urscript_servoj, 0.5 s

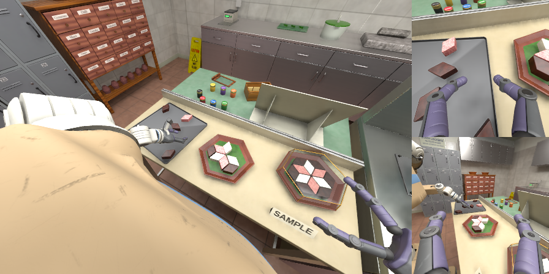R joints 8 38 -4 121 -60 20 138, 326 -109 299, 17 98 -7, 98 -17 -2, 126, tips 0 -74 146, 0 74 147. L joints -37 18 36 122 -42 -32 132, 298 457 71, 73 6 -68, 9 -100 0, 50, tips 0 33 146, 0 -33 146. Torso joints 619. Base. Head 44 52. Camera 67 52 632, 44 43 -79, 69 -72 0
servoj([0.1422, 0.6677, -0.0660, 2.1161, -1.0558, 0.3532, 2.4113]) # right
rq_move(0) # right
set_thumb([0.000, -0.074, 0.146]) # right
set_index([0.000, 0.074, 0.147]) # right
servoj([-0.6439, 0.3137, 0.6275, 2.1368, -0.7263, -0.5661, 2.3078]) # left
rq_move(155) # left
set_thumb([0.000, 0.033, 0.146]) # left
set_index([0.000, -0.033, 0.146]) # left
set_torso([0.619])
set_base([0.000, 0.000, 0.0000])
set_head([0.7654, 0.9090])

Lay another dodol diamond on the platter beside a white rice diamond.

servoj([0.1432, 0.6675, -0.0665, 2.1153, -1.0560, 0.3527, 2.4115]) # right
servoj([-0.7927, 0.3904, 0.8525, 1.9636, -0.7727, -0.2901, 2.3388]) # left
set_base([0.000, 0.000, -0.0001])
